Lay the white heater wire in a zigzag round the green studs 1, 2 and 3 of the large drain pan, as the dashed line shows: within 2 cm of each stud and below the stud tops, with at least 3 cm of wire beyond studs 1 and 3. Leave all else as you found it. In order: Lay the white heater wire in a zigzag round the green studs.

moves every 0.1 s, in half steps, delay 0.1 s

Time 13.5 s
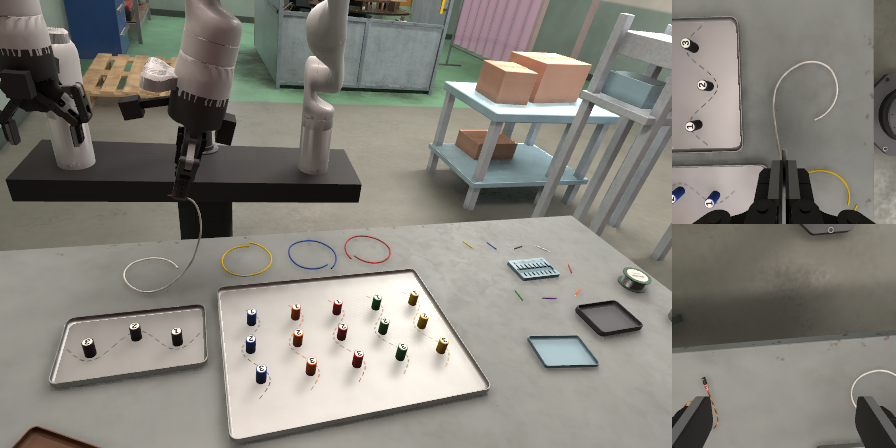C533 R389584419500600500598500519085e329487467 L452583393476597492472501596002e496508473

L549442451491468513500
L559448454491468513500
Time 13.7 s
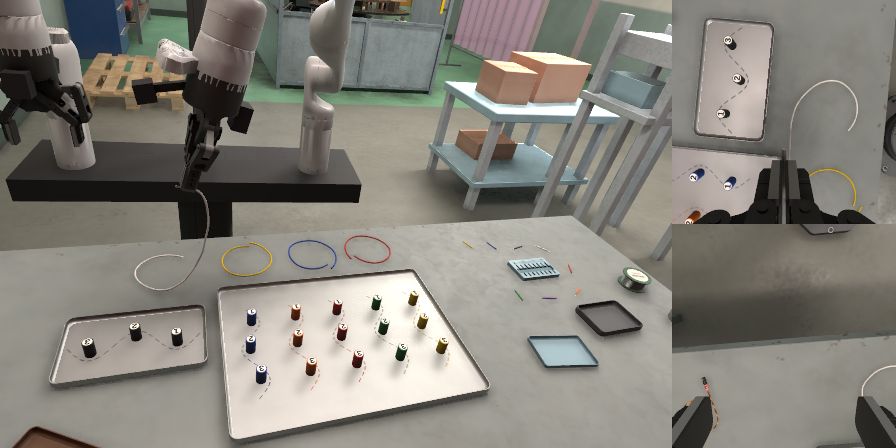C533 R389585419500600500598500519085e329487467 L459575386472595484457502590001e501507474

L573458455491468509500
L582484466496468504500
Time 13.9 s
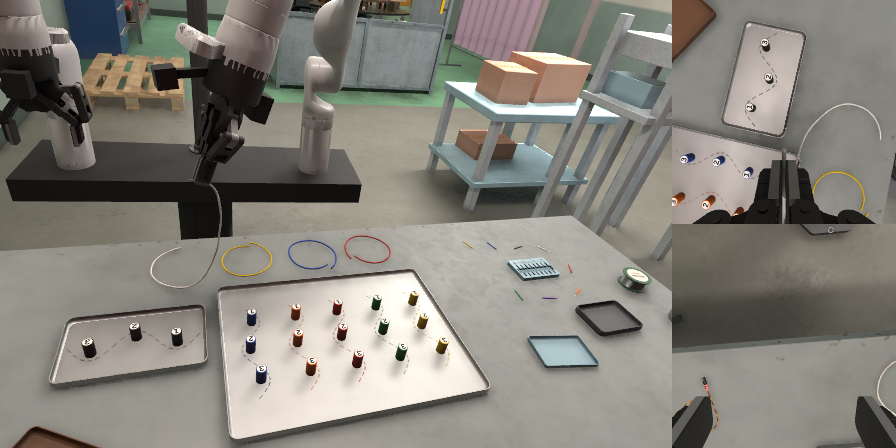C533 R389584419500600500598500519085e329487467 L465571382471593479449503586001e503507475

L588512483502466502500
L591538499504466500500
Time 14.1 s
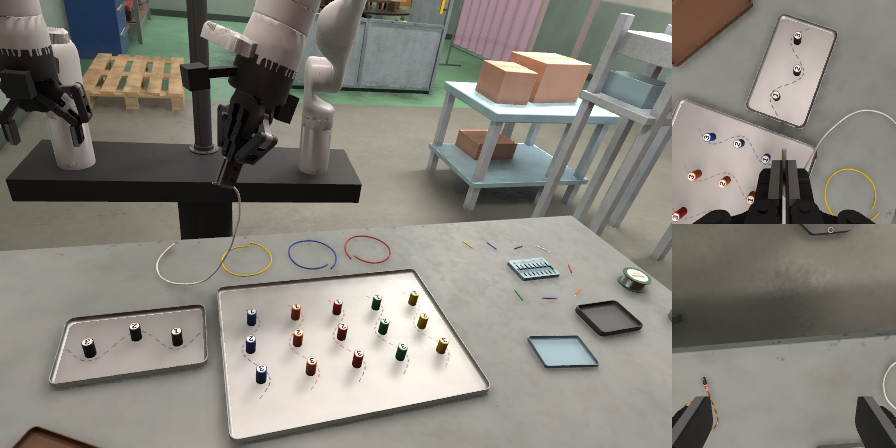C533 R389585419500600500598500519085e329487467 L474570379472593475438503579001e507506475

L585556511504466500500
L574564522504466500500
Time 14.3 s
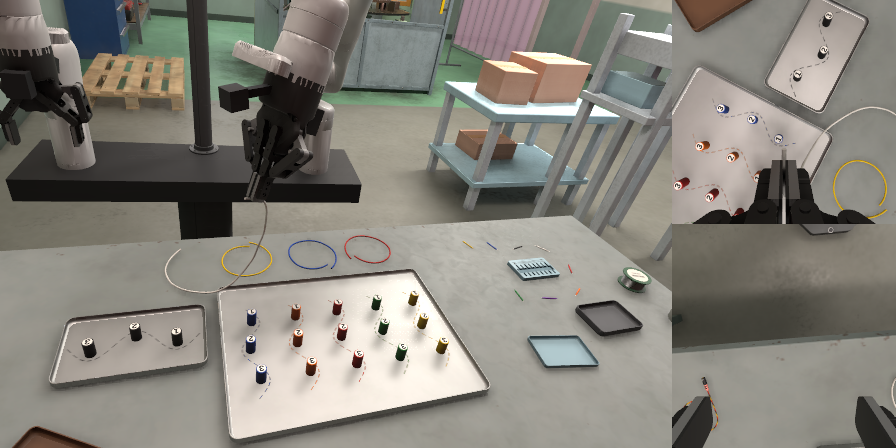C533 R389585419500600500598500519085e329487467 L486577379476593473426501567001e513503479

L570568527502464498500
L567572531502464498500
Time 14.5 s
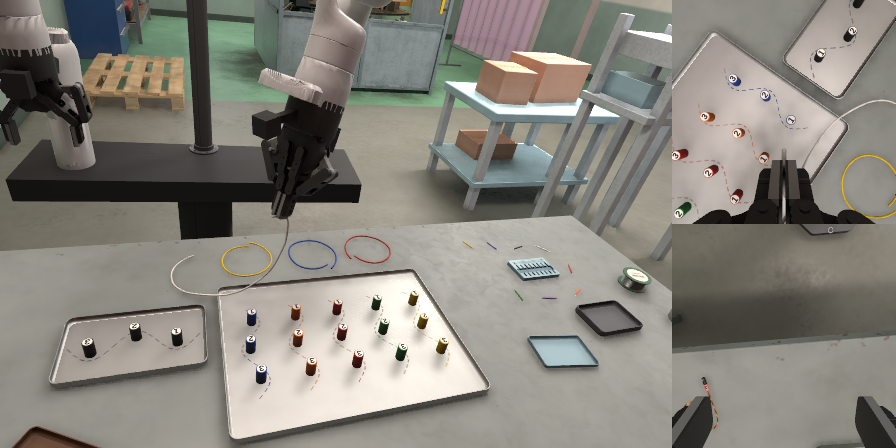C533 R389585419500600500598500519085e329487467 L494585382480594471417500556001e515499483

L565576535502466500500
L561576535500466500500
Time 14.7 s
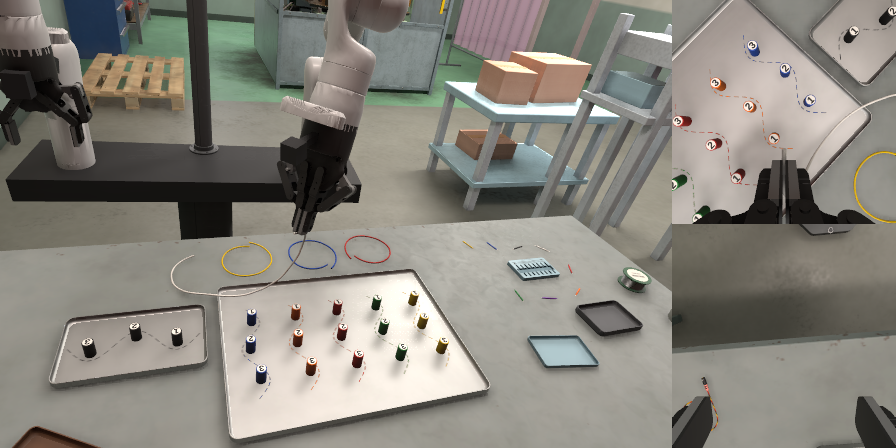C533 R389585419500600500598500519085e329487467 L500591385483594470412500548001e516498485

L559578536500466498500
L557576536500466498500
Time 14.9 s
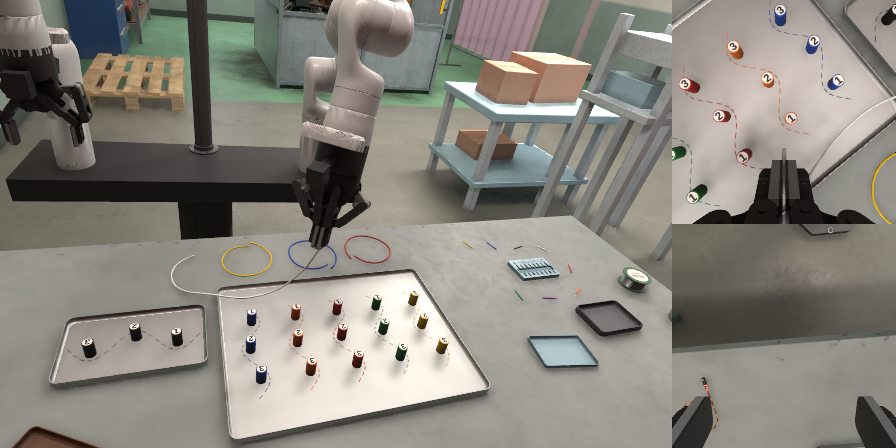C533 R389585419500600500598500519085e329487467 L506600389487594468407499536001e517496487

L555576536500466498500
L549570533500470500500
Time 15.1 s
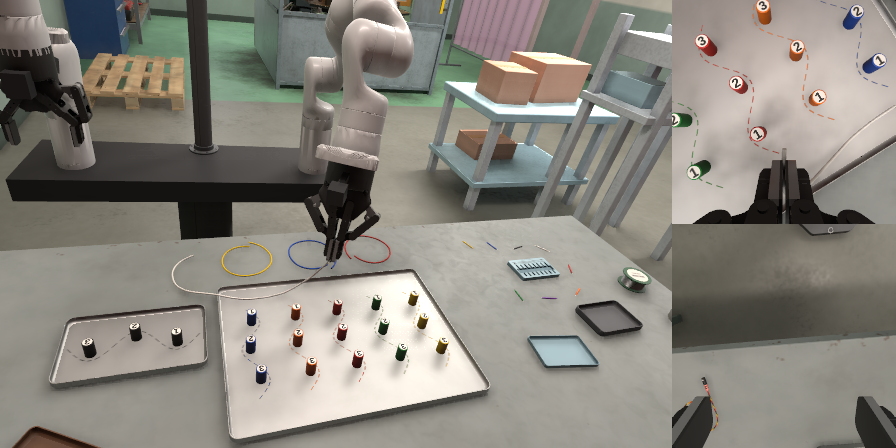C533 R389585419500600500598500519085e329487467 L513608393492594467403499523001e517495488

L537558526500474500500
L526538517500482498500
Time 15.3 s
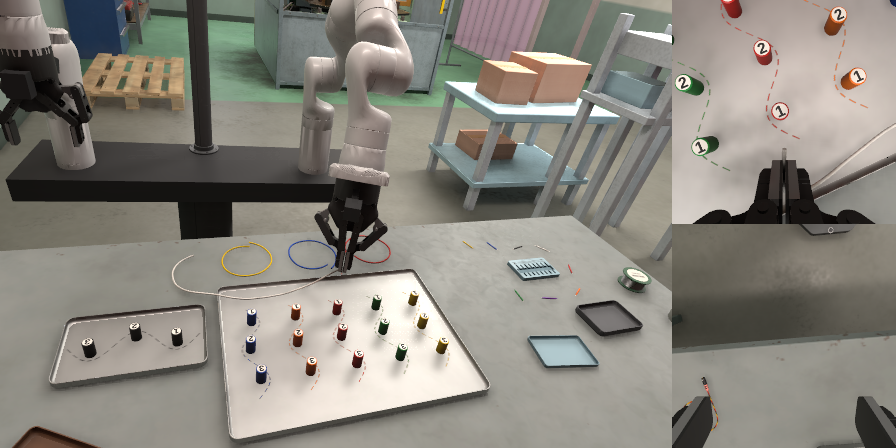C533 R389585419500600500598500519085e329487467 L518616396495594466401499512001e518496488

L507516507
L500502502
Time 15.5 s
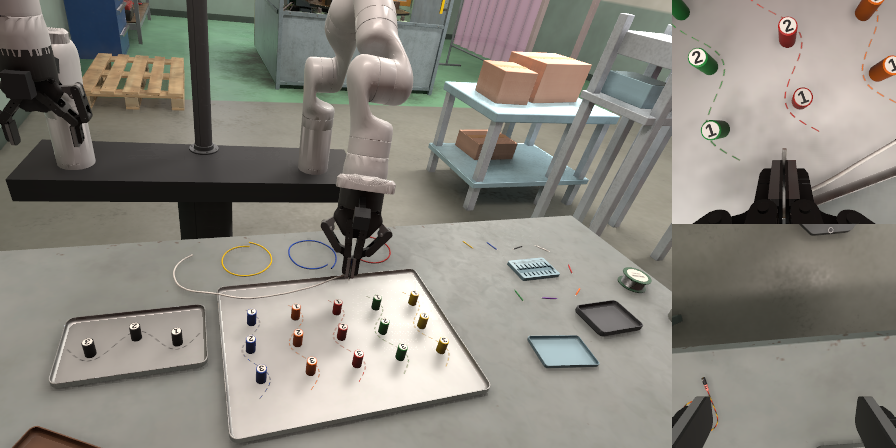C533 R389585419500600500598500519085e329487467 L521619398498594466400500506001e517496487

hold
hold
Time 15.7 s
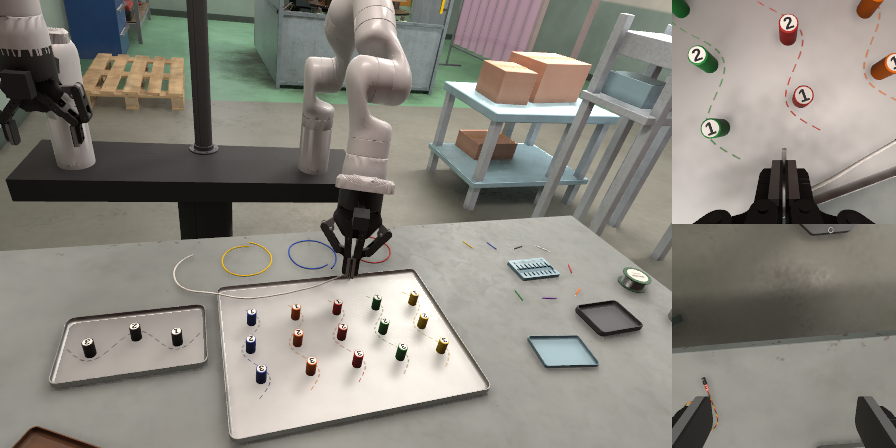C533 R389585419500600500598500519085e329487467 L520619398498594466400500506001e517496487

hold
L518508498500490500500
L534516498500480500500
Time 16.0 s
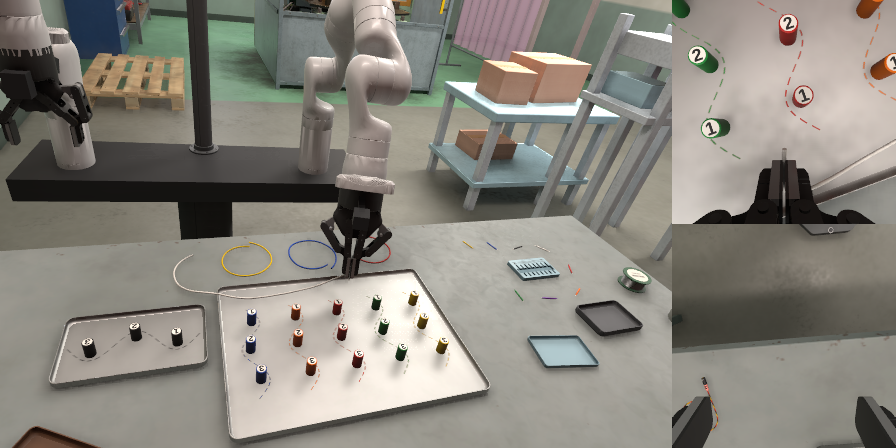C533 R389584419500600500598500519085e329487467 L520619398498594466400500506001e517496487

L542522498500476500500
L538520498498478500500
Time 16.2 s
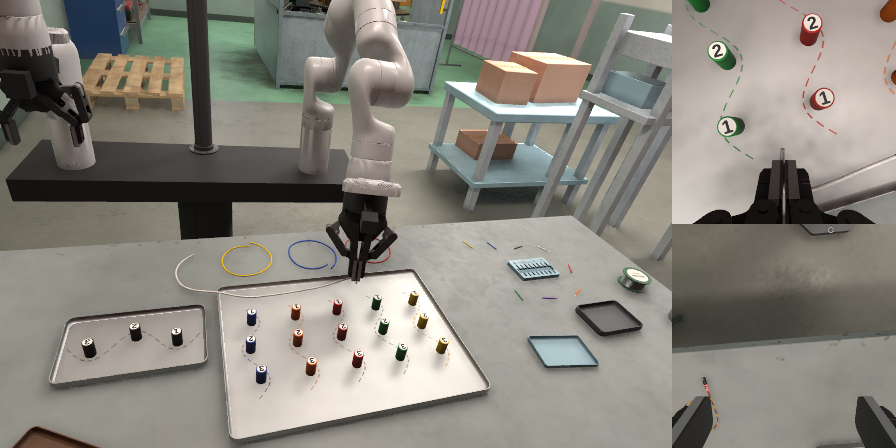C533 R389585419500600500598500519085e329487467 L525621398501594466400500499001e516497486

L542516498498478500500
L544512501500476500500
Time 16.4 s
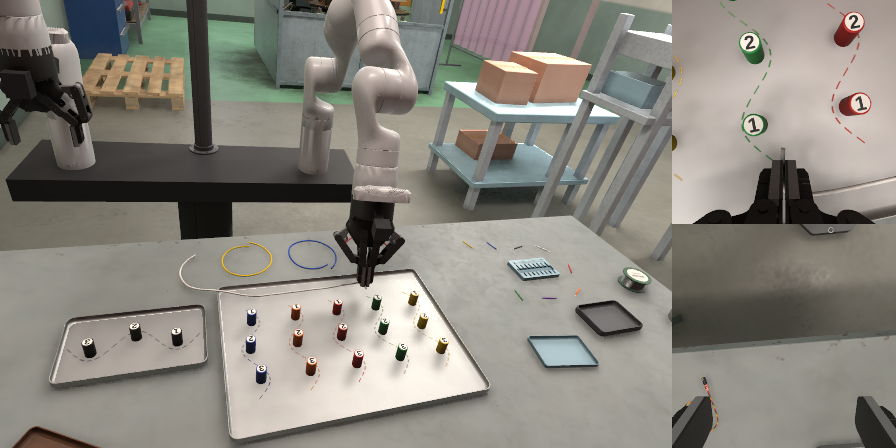C533 R389585419500600500598500519085e329487467 L529623397503594465401500490001e516498485

L539506490500476500500
L534502479498476500500
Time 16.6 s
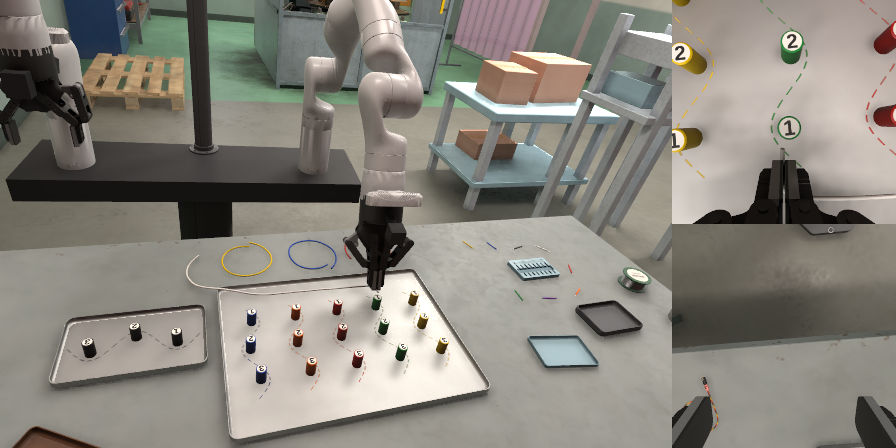C533 R389584419500600500598500519085e329487467 L534625397507594466402500481001e516499484

L529500469498478498500
L520500464500482498500
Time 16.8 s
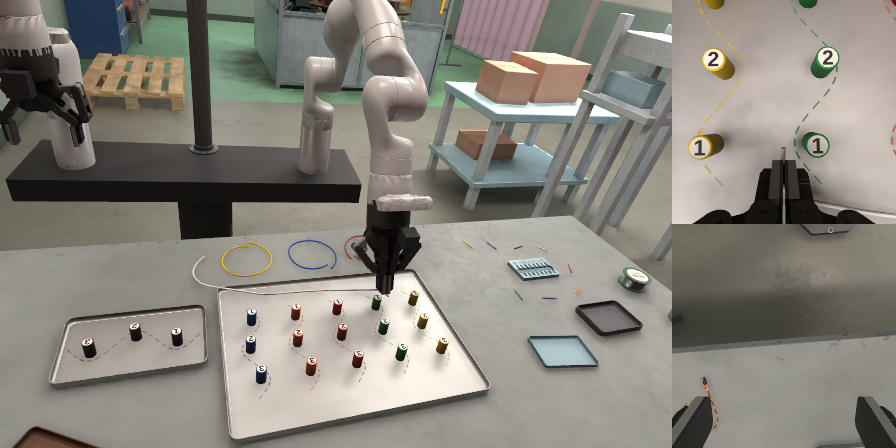C533 R389585419500600500598500519085e329487467 L538625395509594466404499472001e514501482

L502500460500490500500
L490500461
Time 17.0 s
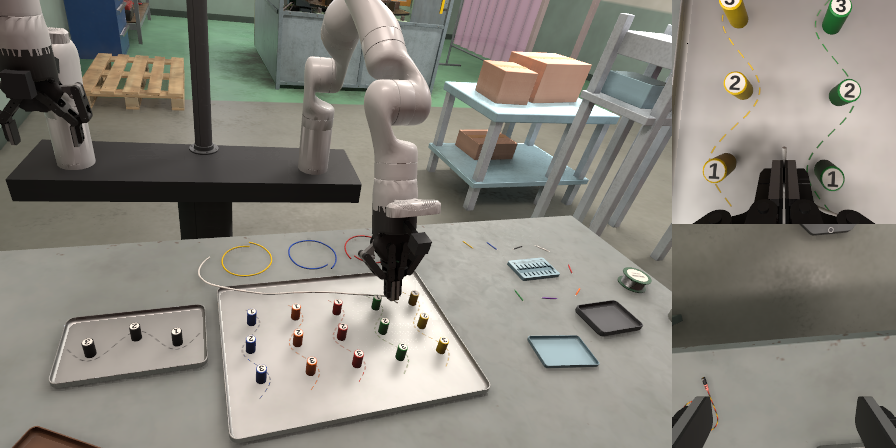C533 R389585419500600500598500519085e329487467 L540625391512594467406500465001e512503478

L477500465
L465500470
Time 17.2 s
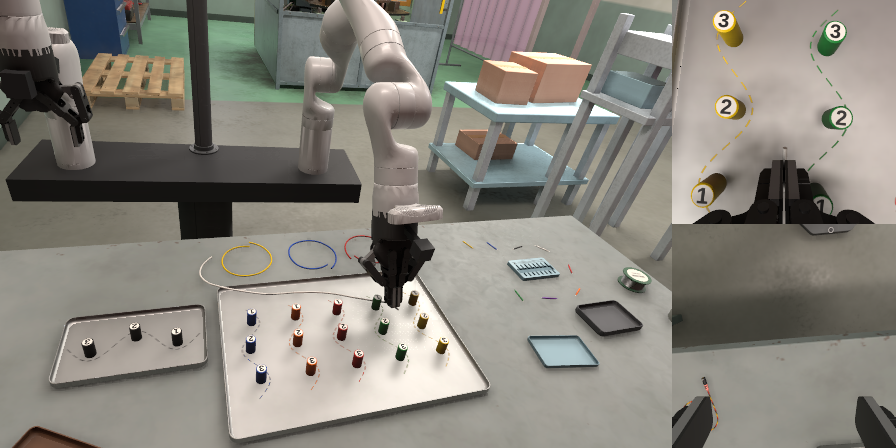C533 R389584419500600500598500519085e329487467 L539625386513594467407500463001e510507475

L460500478498500498500
L462500480
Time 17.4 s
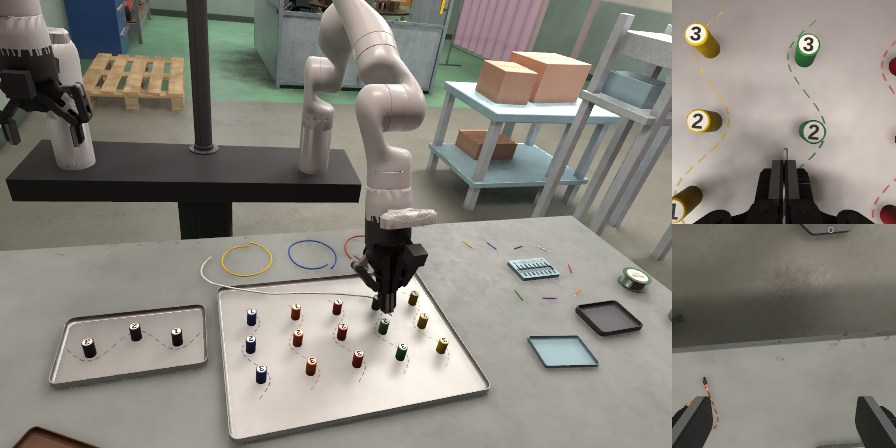C533 R389585419500600500598500519085e329487467 L534625383513593467407500463001e507508474

L467500474
L475500467498500500500
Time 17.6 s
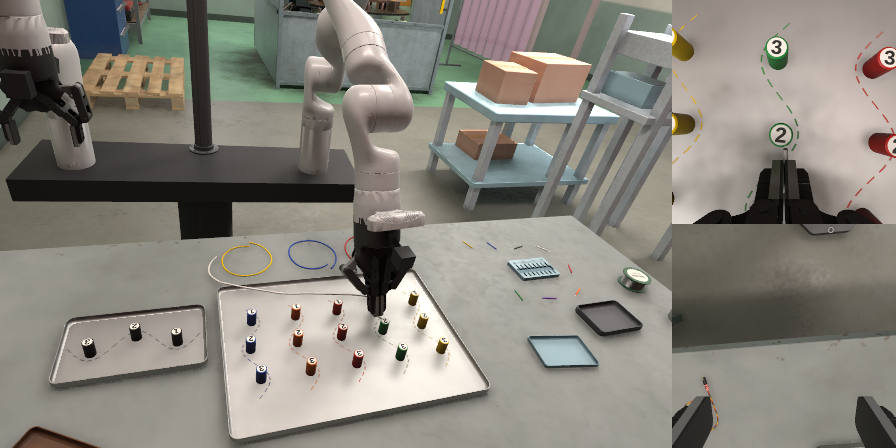C533 R389584419500600500598500519085e329487467 L531625381513593466407500463001e505509473

L486502462
L500500458
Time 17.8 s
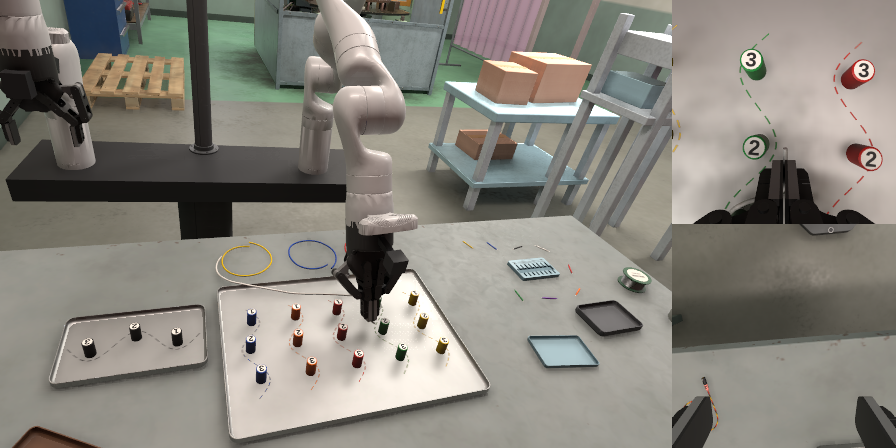C533 R389584419500600500598500519085e329487467 L528625378513593466407500463001e504511471

L520498464
L533500475
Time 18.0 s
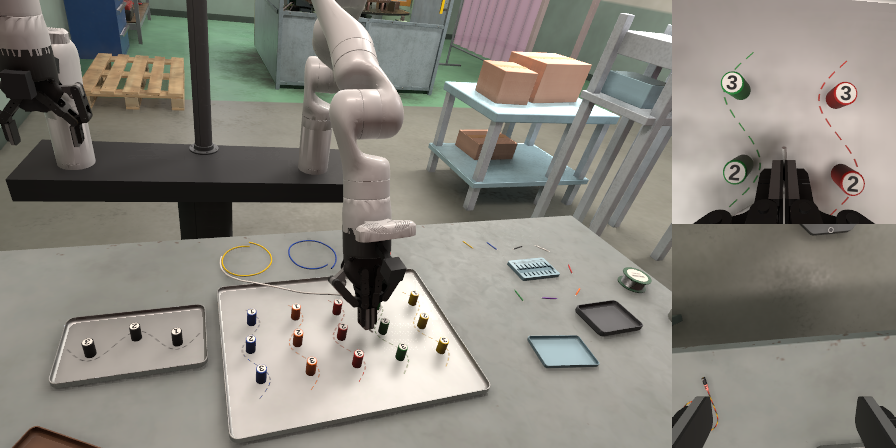C533 R389585419500600500598500519085e329487467 L528625372513593466407500463001e504516468

L542500486498500500500
L541500494
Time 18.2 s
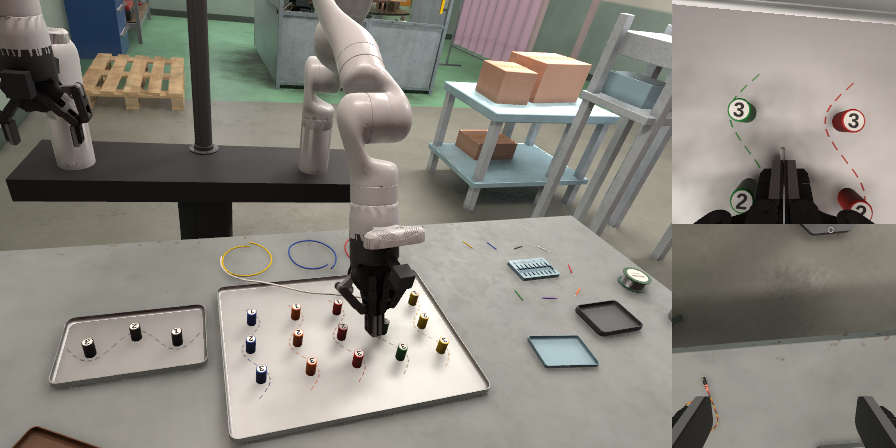C533 R389585419500600500598500519085e329487467 L532625370514593466407500463001e506517467

L542500498
L546498499498500500500
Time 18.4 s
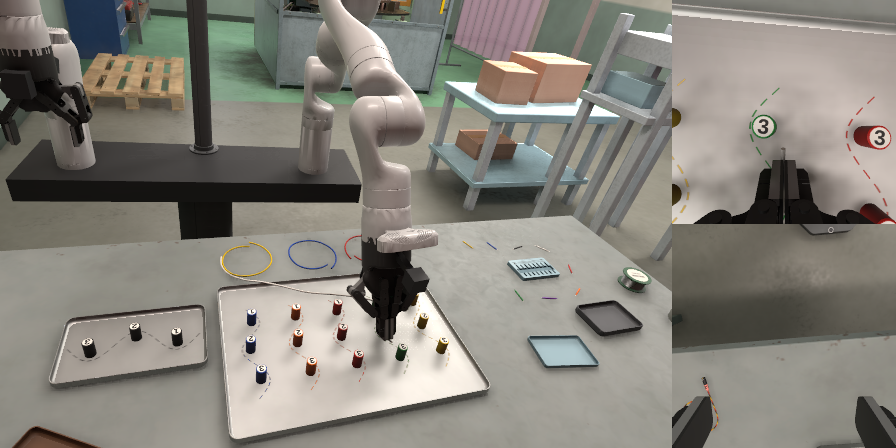C533 R389585419500600500598500519085e329487467 L537625369513593465407500464001e511518466

L545500493
L538500482498502500500
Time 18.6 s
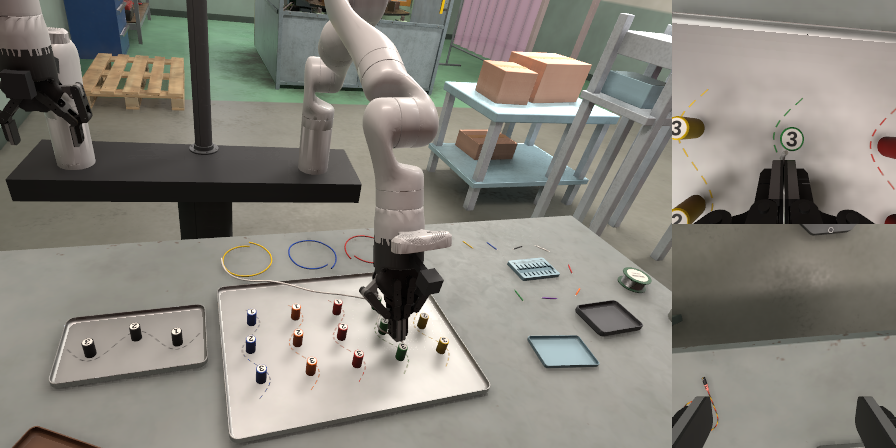C533 R389584419500600500598500519085e329487467 L542625369514593465407500463001e514519466

L525502470498506500500
L514502463500512500500
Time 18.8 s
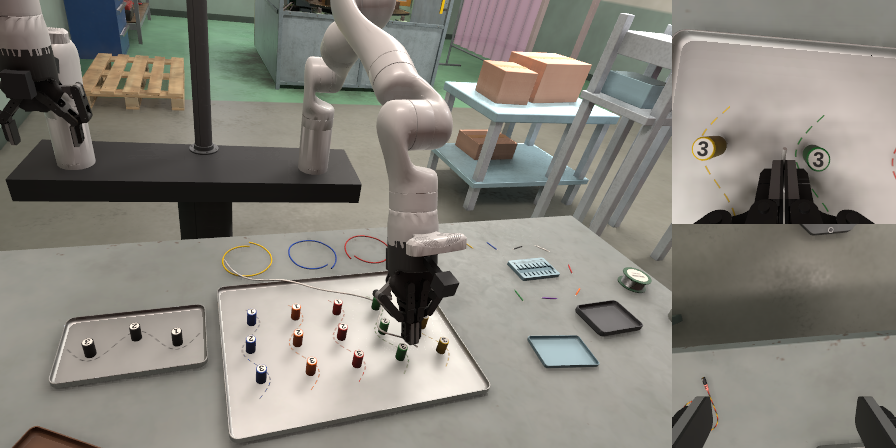C533 R389584419500600500598500519085e329487467 L545624367513592464407500464001e515520466

L502502460500524500500
L496506463498534500500
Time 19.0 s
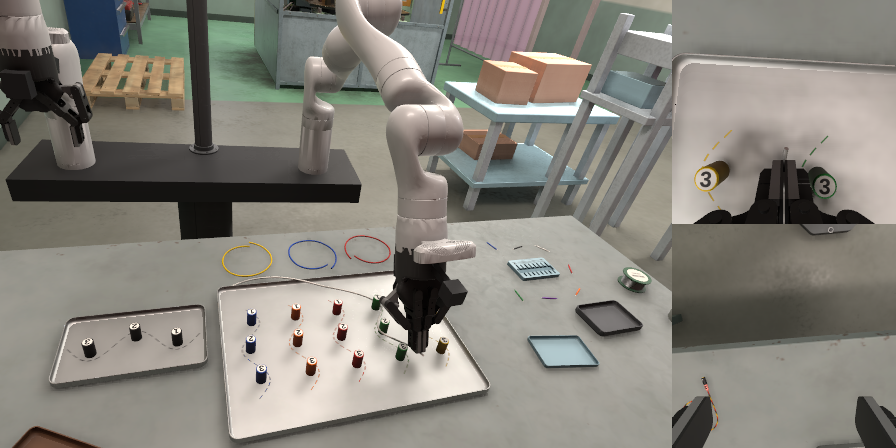C533 R389585419500600500598500519085e329487467 L547625362511593464404500471001e520527463

L490510465498536500500
L482508464498536500500
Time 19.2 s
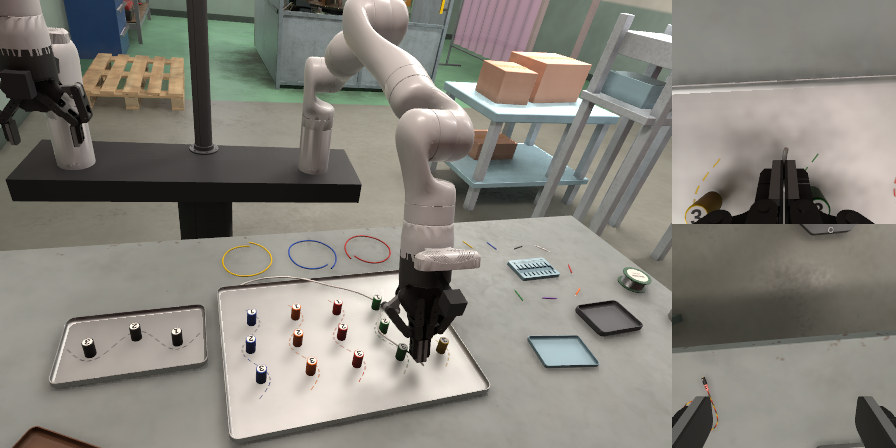C533 R389585419500600500598500519085e329487467 L546625359507592462402500481001e522529462

L475506467498538500500
L481506472498534500523
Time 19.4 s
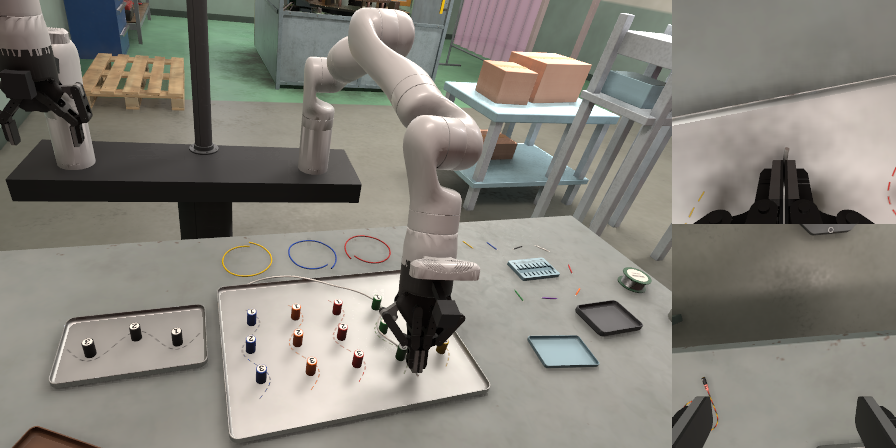C533 R389585419500600500598500519085e329487467 L544626355502592462400500495001e525534460

L490506483500520500500
hold
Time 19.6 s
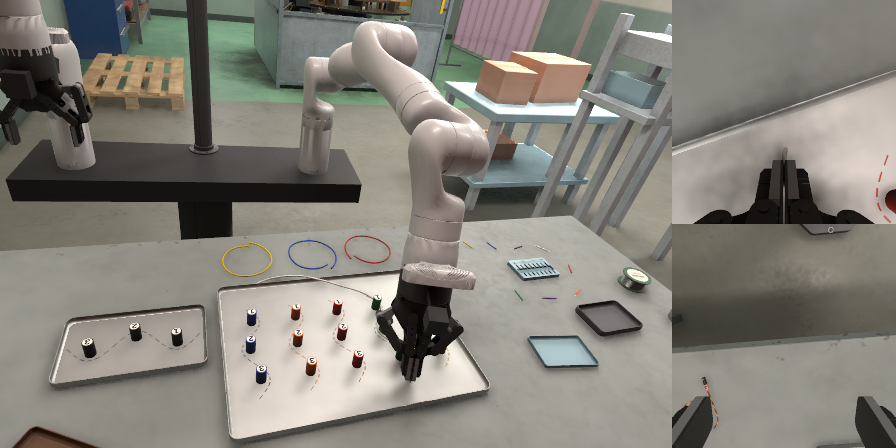C533 R389584419500600500598500519085e329487467 L542627352497592461400501508001e527540459

L498498498498502502500
hold
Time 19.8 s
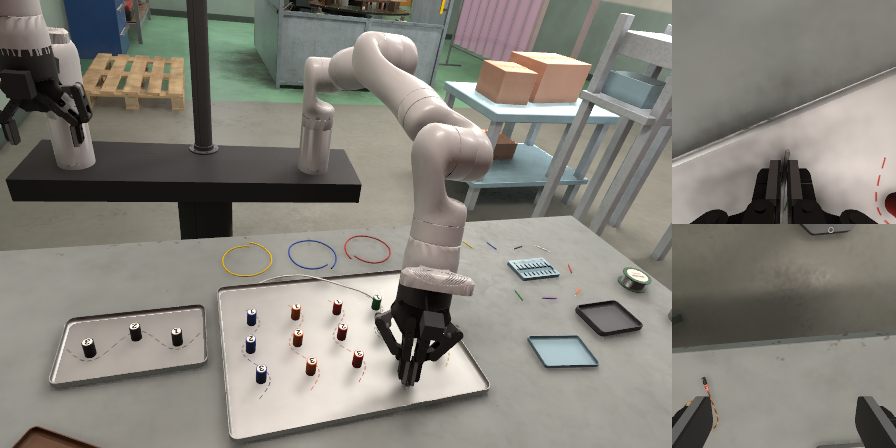C533 R389584419500600500598500519085e329487467 L542627351496592462401500511009e528542458

hold
L498500500
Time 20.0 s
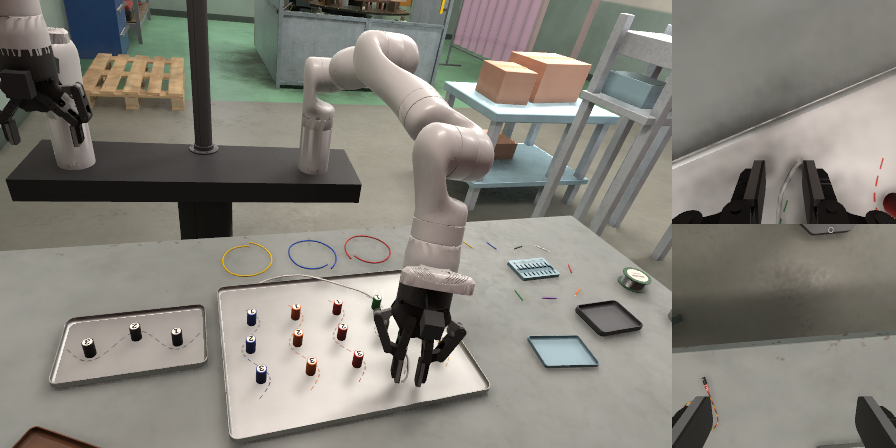C533 R389584419500600500598500519085e329487467 L542627351495592461401500512024e528542458

hold
hold
L500482504
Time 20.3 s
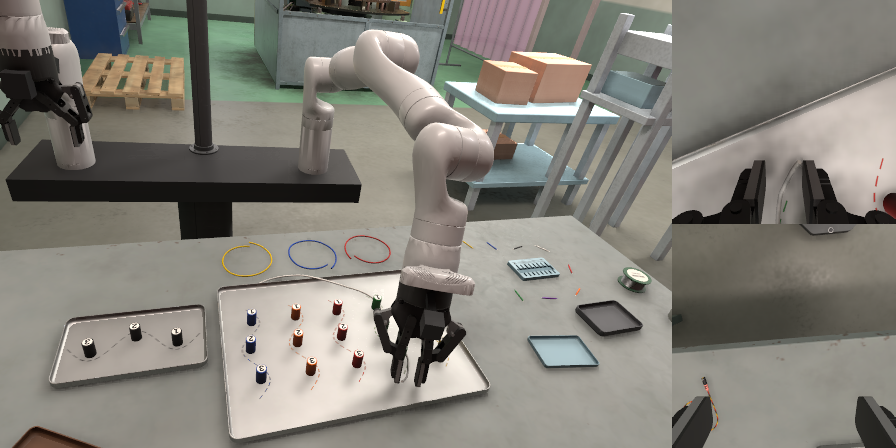C533 R389584419500600500598500519085e329487467 L541627351495592461401500512024e528541458

L499462508500500500518
L496436516
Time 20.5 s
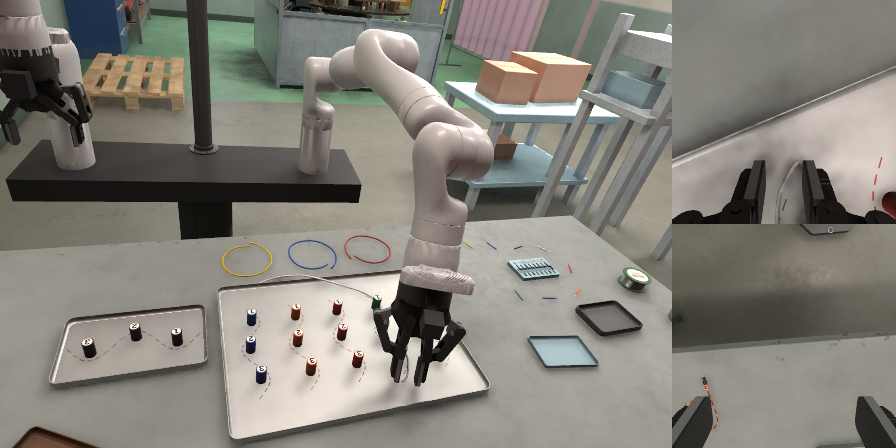C533 R389585419500600500598500519085e329487467 L541626352495592461401500512024e528541458

L493426529502500500538
L491420545
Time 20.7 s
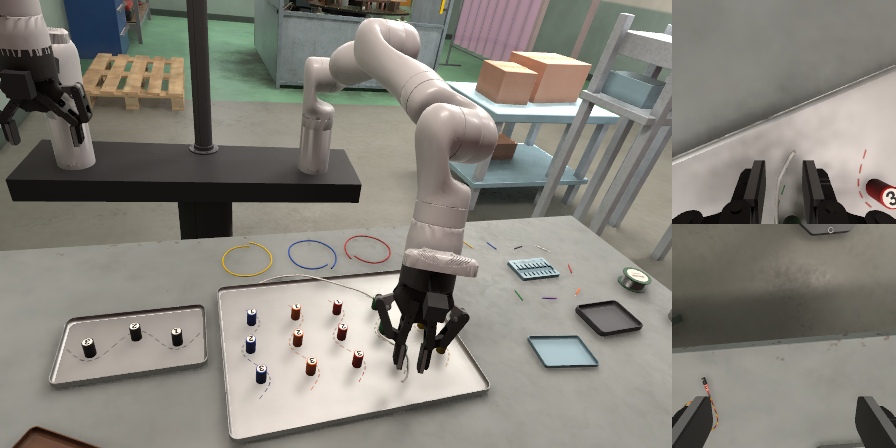C533 R389585419500600500598500519085e329487467 L541617354495592461401500512025e527531462

L490418559502500500540
L486428573502500500540
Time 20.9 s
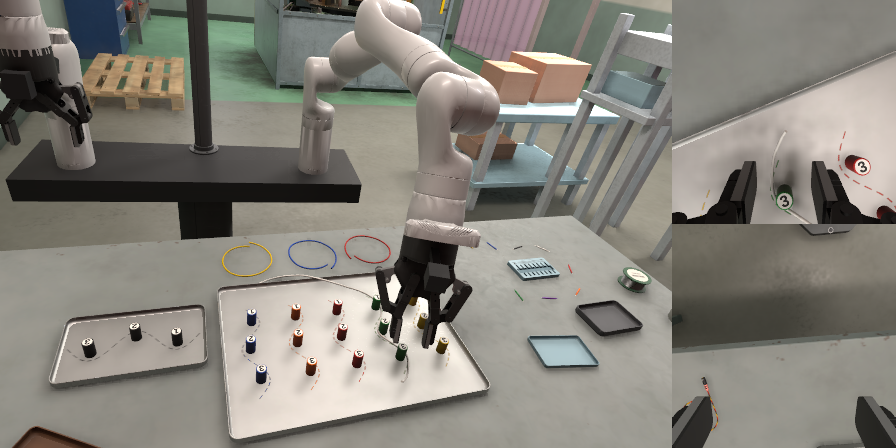C533 R389585419500600500598500519085e329487467 L540610358495592461401500512042e527526465

L481442582504500500529
L481458588
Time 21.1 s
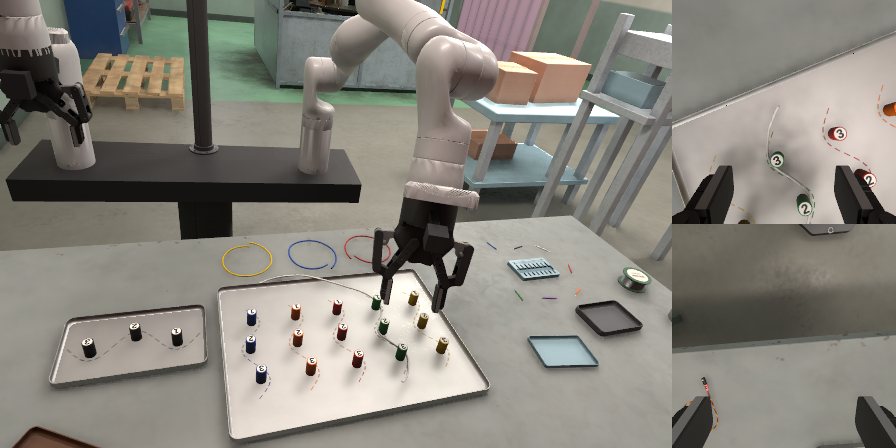C533 R389585419500600500598500519085e329487467 L539602366495592461401500512071e526514472

L483472581504500498500
L491488549
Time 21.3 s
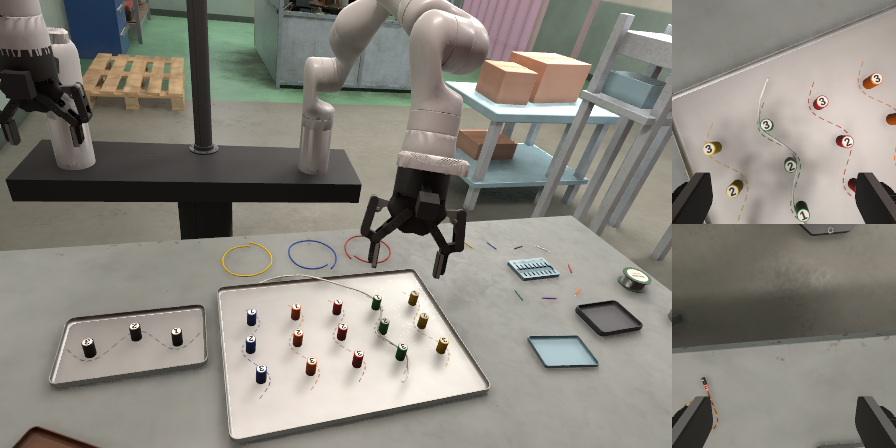C533 R389585419500600500598500519085e329487467 L536597375495592462401500512085e524504481

L496498516
hold
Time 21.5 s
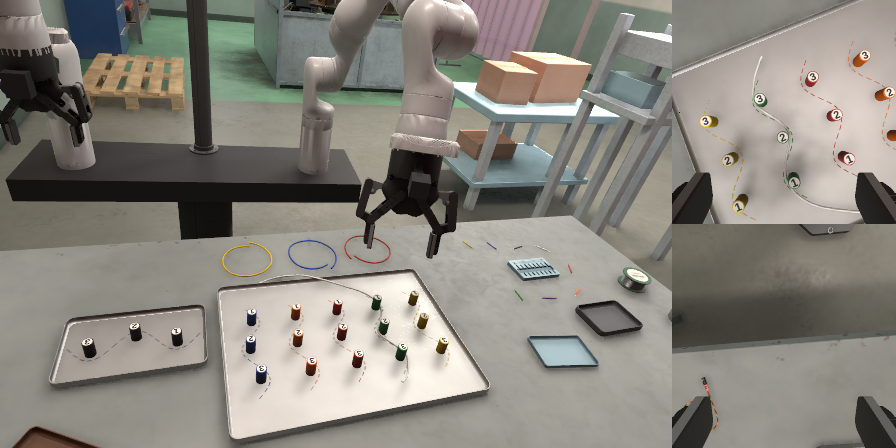C533 R389584419500600500598500519085e329487467 L535595381496593463401500512085e523499485

hold
hold
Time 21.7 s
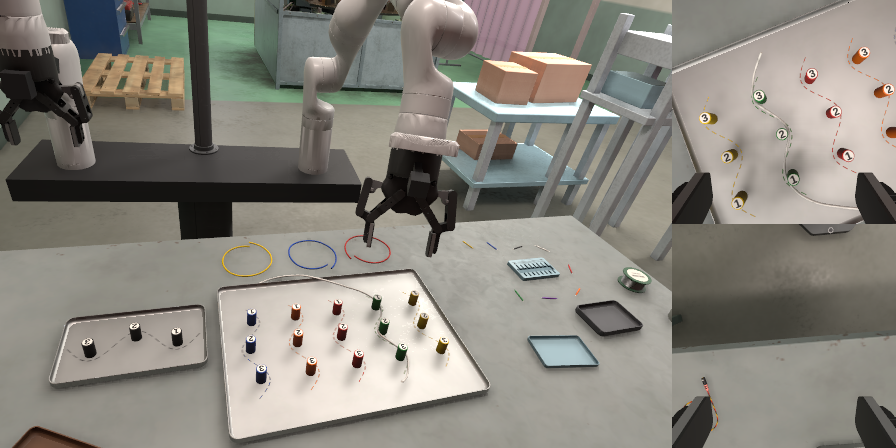C533 R389585419500600500598500519085e329487467 L535595382496593463401500512085e523499485

hold
hold
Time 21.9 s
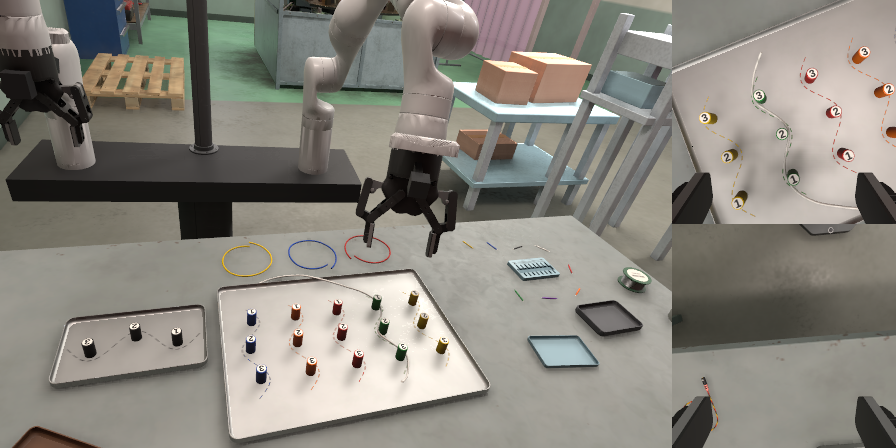C533 R389585419500600500598500519085e329487467 L535595382496593463401500512085e523499485

L500500498
hold
hold
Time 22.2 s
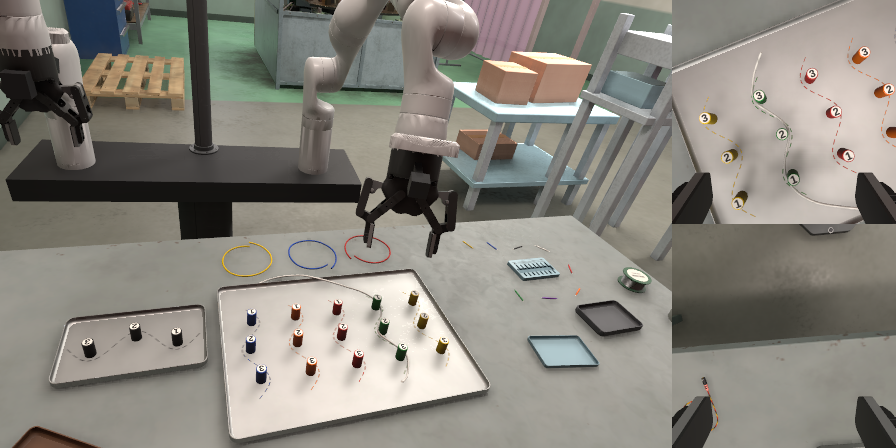C533 R389585419500600500598500519085e329487467 L535595382496593463401500512085e523500485

hold
hold
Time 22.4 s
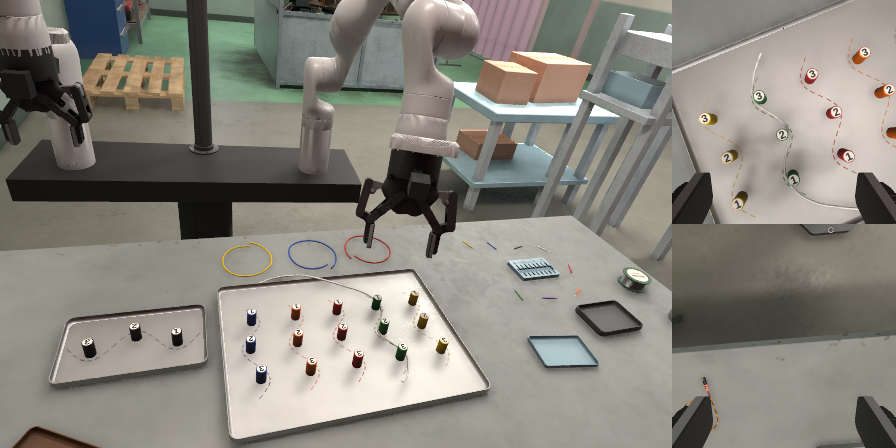C533 R389584419500600500598500519085e329487467 L535595382496593464401500512085e523500485

hold
hold
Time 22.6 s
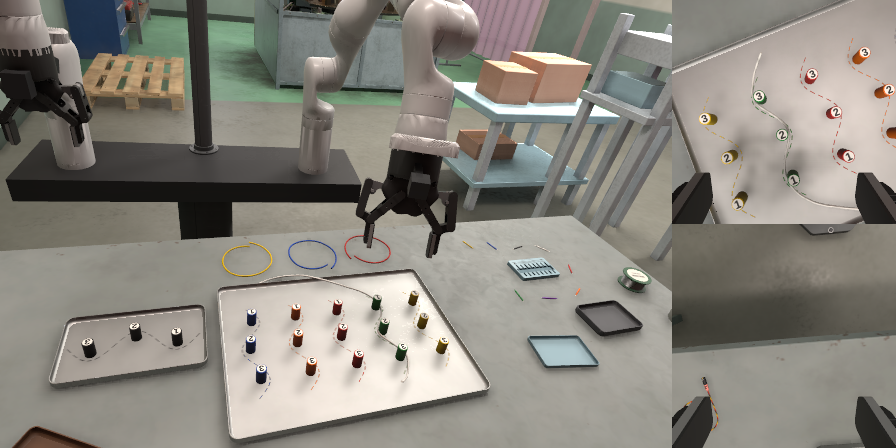C533 R389584419500600500598500519085e329487467 L535595382496593463401500512085e523500485

hold
hold
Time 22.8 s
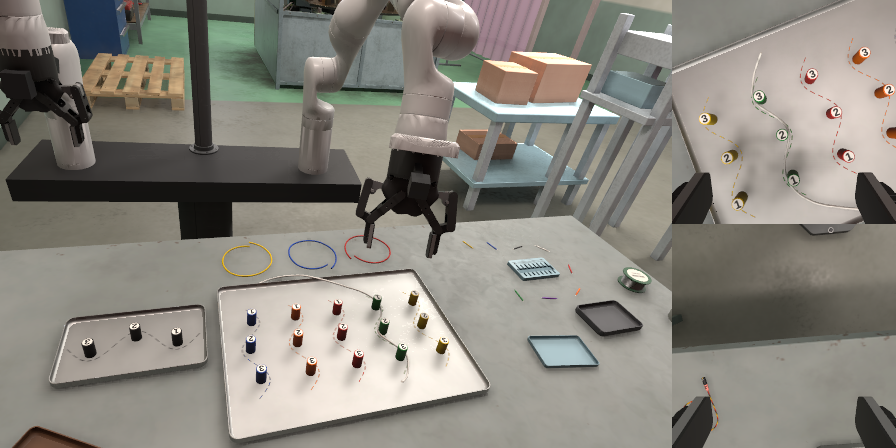C533 R389584419500600500598500519085e329487467 L535595382496593463401500512085e523500485

hold
hold
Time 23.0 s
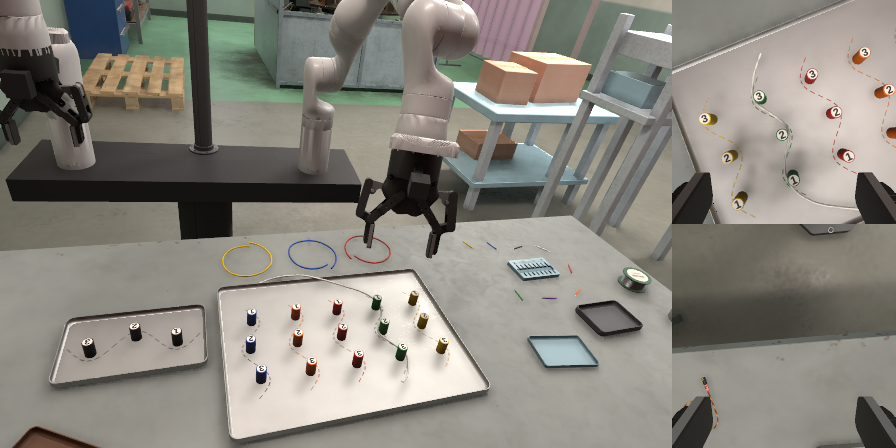C533 R389584419500600500598500519085e329487467 L535595382496593463401500512085e523500485

done
